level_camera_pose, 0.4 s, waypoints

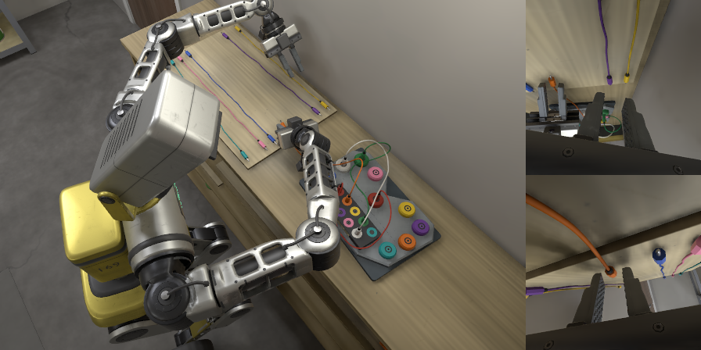R 55 899 709, -32 58 75, -92 -1 -38, 24. L 89 822 860, 48 73 -49, 85 -26 45, 24. Base. Camera 928, -1 86 51, 100 1 0
R514725427468558575408499462024 L522705465548573451585474545024 B500500500

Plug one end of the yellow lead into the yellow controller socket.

R514726427469558575408500462024
